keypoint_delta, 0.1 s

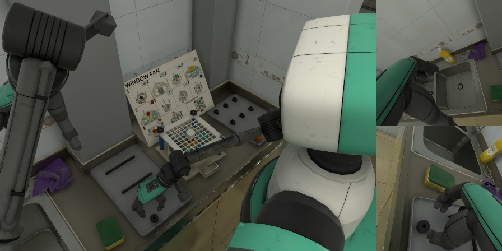R -121 872 507, -2 100 -1, -95 -2 -31, 40, tips 14 19 124, 24 74 125, 7 74 125, -10 40 66, -21 39 60. L -228 332 339, 0 100 0, 87 0 -49, 96, tips 15 12 123, 21 -106 124, 4 -106 125, -13 -107 122, -28 -104 102. Base. Camera 1719, 0 69 73, 100 -1 0

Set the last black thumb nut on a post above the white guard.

R506502501501501511501501490t500500500i500500500m500500500r500500500l500500500 L500500500 B500500500
